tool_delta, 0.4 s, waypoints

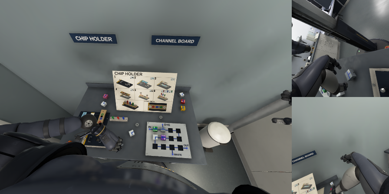R 452 287 166, -59 47 65, 64 -22 74, 96, tips 15 -12 123, 21 106 124, 4 106 125, -13 107 122, -28 104 102. L -164 640 125, 33 92 21, -54 0 84, 29, tips 15 -17 124, 15 -77 125, 7 -44 74, -10 -40 66, -21 -39 59. Base. Head 12 54. Camera 698, 0 81 58, 100 0 0

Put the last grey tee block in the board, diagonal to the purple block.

R500500500 L510499523499500498499t500500500i500500500m500500500r500500500l500500500 B500500500 E500499
